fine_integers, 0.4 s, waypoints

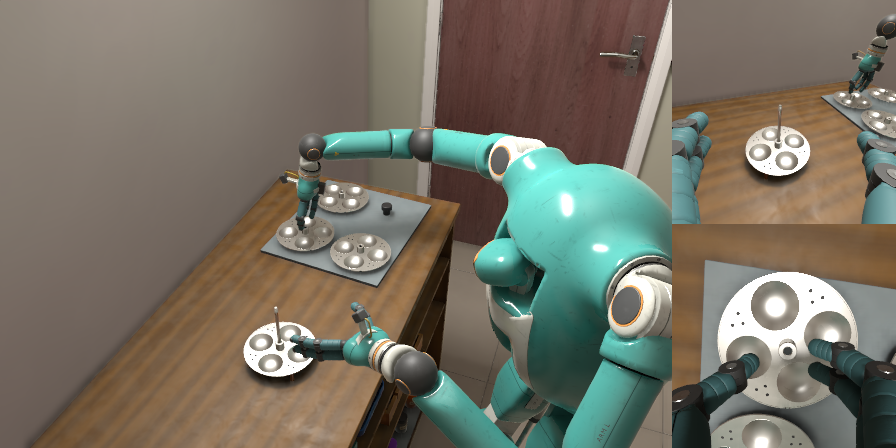R 448 -598 73, 13 -6 -99, -46 -89 0, 43, tips 0 -31 145, 12 29 146, -12 29 146. L 487 -24 221, 47 -85 -25, -87 -49 1, 126, tips 0 75 145, 12 -74 147, -12 -74 147. Base. Camera 627 840 1091, -15 -80 -58, -98 20 -3
44779,-59793,7296,30159,-7271,2205,4283,0,-3064,14533,1151,2929,14646,-1152,2929,14646,48731,-2369,22069,18002,-10478,13933,12610,0,7513,14545,1151,-7408,14653,-1152,-7408,14653,0,0,0

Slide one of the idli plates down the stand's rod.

44842,-59888,6401,30150,-7280,2224,3390,0,-2564,14533,1152,2429,14646,-1152,2429,14646,48727,-2374,22039,18003,-10476,13927,12610,0,7516,14543,1151,-7410,14652,-1152,-7410,14652,-14,0,1
